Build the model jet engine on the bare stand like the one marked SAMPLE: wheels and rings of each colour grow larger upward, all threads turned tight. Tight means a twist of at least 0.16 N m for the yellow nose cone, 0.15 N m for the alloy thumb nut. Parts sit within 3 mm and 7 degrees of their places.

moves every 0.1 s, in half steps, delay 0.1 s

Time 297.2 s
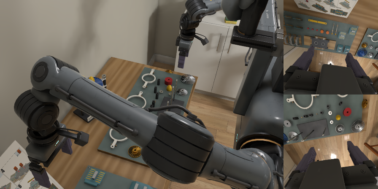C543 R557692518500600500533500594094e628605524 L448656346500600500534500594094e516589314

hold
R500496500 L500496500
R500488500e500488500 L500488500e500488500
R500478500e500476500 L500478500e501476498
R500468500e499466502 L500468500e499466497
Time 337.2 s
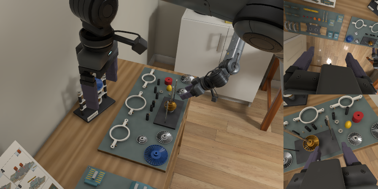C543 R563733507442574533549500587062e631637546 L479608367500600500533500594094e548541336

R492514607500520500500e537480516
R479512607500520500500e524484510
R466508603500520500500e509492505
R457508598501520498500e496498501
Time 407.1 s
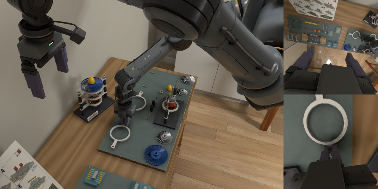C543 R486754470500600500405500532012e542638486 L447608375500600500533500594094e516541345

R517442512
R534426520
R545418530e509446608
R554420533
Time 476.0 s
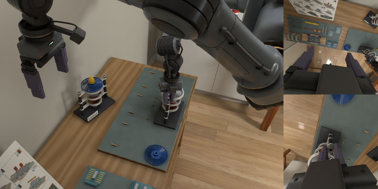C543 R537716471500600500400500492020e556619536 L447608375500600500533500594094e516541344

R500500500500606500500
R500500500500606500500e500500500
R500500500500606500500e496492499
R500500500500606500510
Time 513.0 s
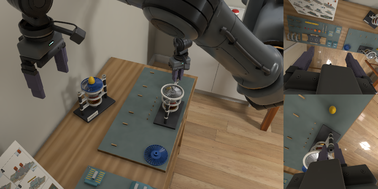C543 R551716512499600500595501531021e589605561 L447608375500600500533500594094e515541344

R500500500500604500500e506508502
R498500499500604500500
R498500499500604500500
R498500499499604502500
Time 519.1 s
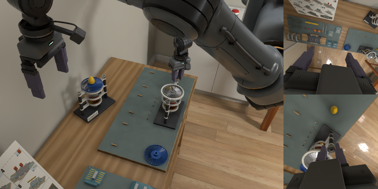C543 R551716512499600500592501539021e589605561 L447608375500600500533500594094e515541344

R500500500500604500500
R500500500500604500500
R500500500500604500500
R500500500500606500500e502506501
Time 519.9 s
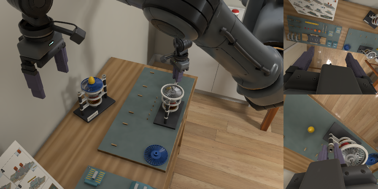C543 R551716512500600501537501407021e591609561 L447608375500600500533500594094e516541345

R500500500499604502500
R500500500500604500500
R500500500500604500500
R500500500500604500500e502504501
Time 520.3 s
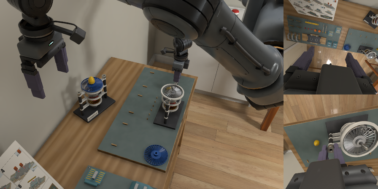C543 R551716512500600501458501409021e592611561 L447608375500600500533500594094e515541344

R500500500500604500500
R500500500500606500500
R500500500500606500500
R500500500499604502500
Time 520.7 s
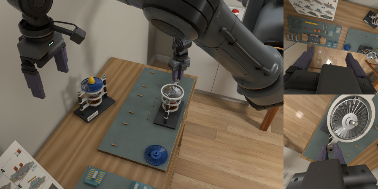C543 R551716512501600501405501468021e593613561 L447608375500600500533500594094e516541345

R500500500499604502500e504502499
R500500500500604500500
R500500500500604500500
R500500500500604500500
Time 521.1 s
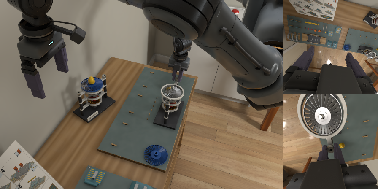C543 R551716512501600500411501546021e594614561 L447608375500600500533500594094e516541344

R500500500500604500500
R500500500500604500500e506502502
R500500500500604500510
R500500500500604500500
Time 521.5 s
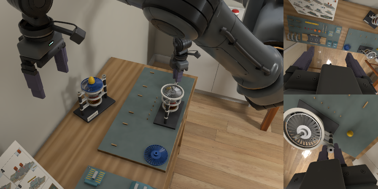C543 R551716512501600499472501596021e596616561 L447608375500600500533500594094e515541344

R500500500500598500500
R500500500500560500500
R500500500500520500500
hold
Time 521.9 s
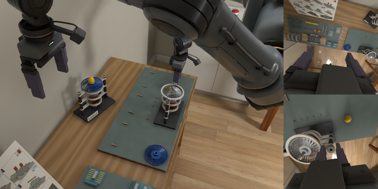C543 R551716512500600499537501593031e598618561 L447608375500600500533500594094e515541344

hold
hold
hold
R500500500500454500500e496494501
R500500500500410500500
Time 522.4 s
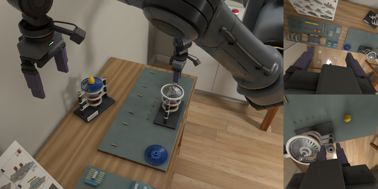C543 R551716512500600499538501593031e598618561 L447608375500600500533500594094e515541344

R500500500500396500500
R500500500500396500500e495490503
R500500500500396500500
R500500500500396500500
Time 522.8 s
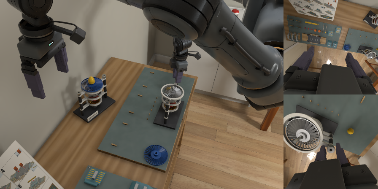C543 R551716512501600499465501594031e596616561 L447608375500600500533500594094e516541345

R500500500500396500500e492492499
R500500500500396500500
R500500500500396500500
R501500498500396500500e495490503
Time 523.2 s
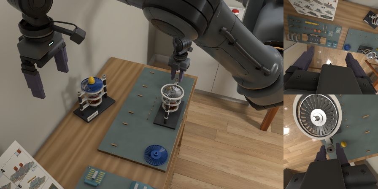C543 R551716512501600500408501539031e595614561 L447608375500600500533500594094e516541345

R500500500499396502500
R499500502500396500500
R502500501502396501500
R498500499500394500500e490490499
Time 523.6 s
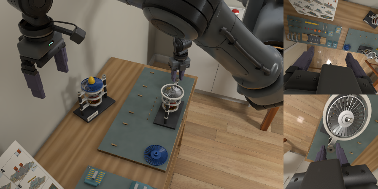C543 R552716512501600500408501461031e593613561 L447608375500600500533500594094e515541344

R500500500500396500500
R500500500500396500500
R502500501500396500500e496488501
R498500499500396500500
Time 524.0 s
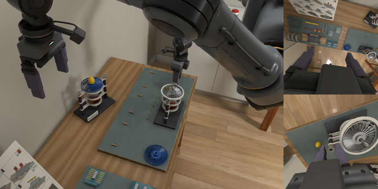C543 R551716512501600501465501406031e592611561 L447608375500600500533500594094e516541345

R498500499500396500500
R500500500500396500500
R502500501500396500500e497490501
R500500500500396500500
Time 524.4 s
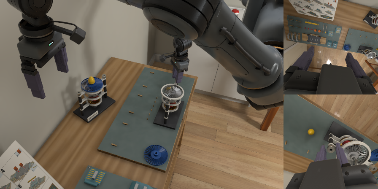C543 R551716512500600501544501410031e591609561 L447608375500600500533500594094e515541344

R498498499500396500500
R498498499500396500500e494486500
R500500500500396500500
R500500500500396500469
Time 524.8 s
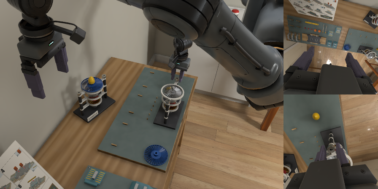C543 R551716512499600500595501469031e590607561 L447608375500600500533500594094e516541345

R502502501500396500500
R500500500500410500500e492490497
R500500500500484500500
R500500500500564500500
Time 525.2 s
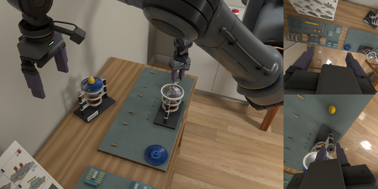C543 R551716512499600500590501544025e589605561 L447608375500600500533500594094e516541344

R500500500500600500500
R500500500500606500500e504506501
R500500500500604500500
R500500500500604500500
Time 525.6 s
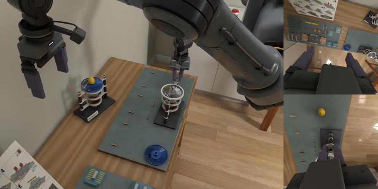C543 R551716512499600500598501482021e590607561 L447608375500600500533500594094e516541344

R500500500500604500500
R500500500500604500500e504508501
R500500500499604502500
R500500500499604502500
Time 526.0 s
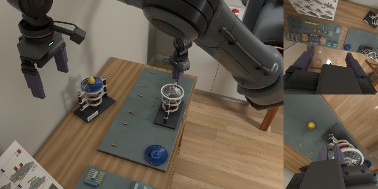C543 R551716512500600501555501416021e591609561 L447608375500600500533500594094e515541344

R500500500500604500500e504506501
R500500500500604500500
R500500500500604500500
R500500500500604500500
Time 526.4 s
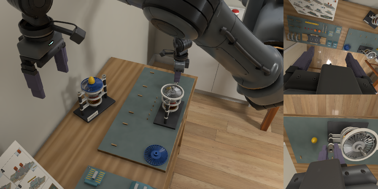C543 R551716512500600501478501403021e592611561 L447608375500600500533500594094e515541344

R500500500500604500500e504504501
R500500500500604500500
R500500500500606500500
R500500500499606502500
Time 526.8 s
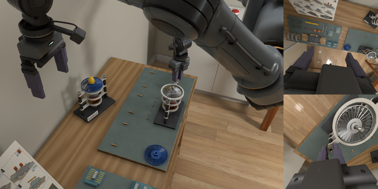C543 R551716512501600501414501449021e593613561 L447608375500600500533500594094e515541344

R500500500499604502500e506504500
R500500500500604500500
R500500500500604500500
R500500500500604500500
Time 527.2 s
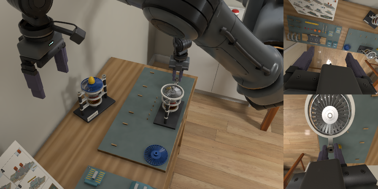C543 R551716512501600500404501527021e594614561 L447608375500600500533500594094e515541344

R500500500500604500500e506504502
R500500500500604500500
R500500500500604500500
R500500500500604500510
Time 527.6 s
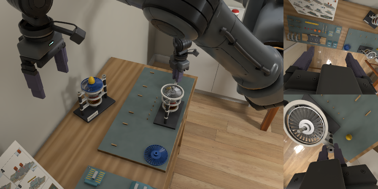C543 R551716512501600500453501588021e596616561 L447608375500600500533500594094e516541345

R500500500500604500509e506502502
R500500500500596500500
R500500500500560500500
R500500500499520502500
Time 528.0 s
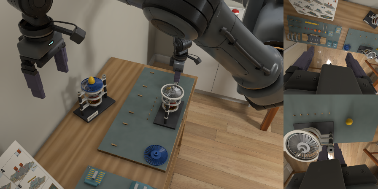C543 R551716512500600499529501596021e597617561 L447608375500600500533500594094e516541345

hold
R500500500500500500500
hold
hold
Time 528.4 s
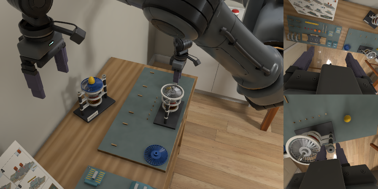C543 R551716512500600499538501593030e598618561 L447608375500600500533500594094e516541345

hold
R500500500500454500500
R500500500500410500500
R500500500500398500500e490490499
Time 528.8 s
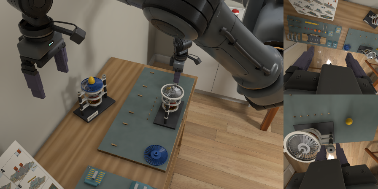C543 R551716512500600499514501599030e598617561 L447608375500600500533500594094e516541345

R500500500500396500500
R500500500500396500500
R502500501502396501500
R500500500502396501500e489488501
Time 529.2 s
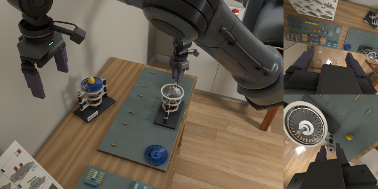C543 R551716512501600499439501579030e596616561 L447608375500600500533500594094e516541344

R500500500500396500500
R498500499500396500500
R502500501500394500500
R500500500500396500500
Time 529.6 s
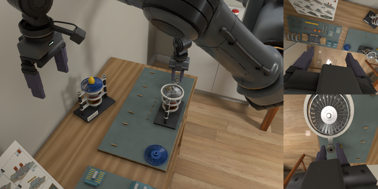C543 R551716512501600500400501510030e594614561 L447608375500600500533500594094e516541344

R500500500500396500500e490490499
R498500499500396500500
R499498502500396500500
R502500501500396500500
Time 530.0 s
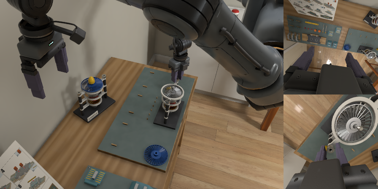C543 R551716512501600500424501435030e593612561 L447608375500600500533500594094e516541345

R500500500500396500500e494490500
R498500499500396500500
R500500500500396500500
R503500499500396500500e496490501
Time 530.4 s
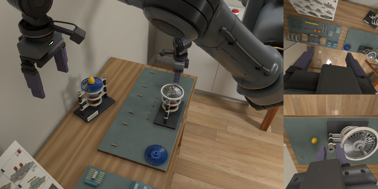C543 R551716512500600501495501400030e592611561 L447608375500600500533500594094e516541345

R500500500499396502500
R498500499500396500500
R500500500500396500500e494486500
R500500500500396500500
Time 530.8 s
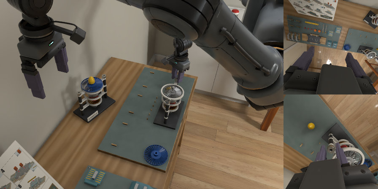C543 R551716512500600501568501427030e591609561 L447608375500600500533500594094e516541345

R500500500500394500500
R501500498500396500500
R500500500500396500470
R499500502500396500500e492484499
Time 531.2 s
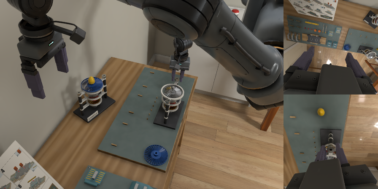C543 R551716512499600500600501499030e590607561 L447608375500600500533500594094e515541344

R499500502500410500500
R498498499500484500500
R501500498500564500500
R501500498500600500500
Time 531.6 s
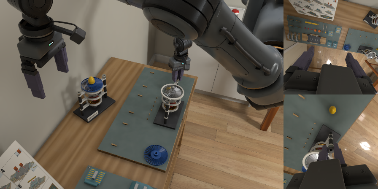C543 R551716512499600500595501532021e588605561 L447608375500600500533500594094e515541344

R501500498500606500500
R500500500500606500500e504506501
R500500500500606500500
R498500499499606502500
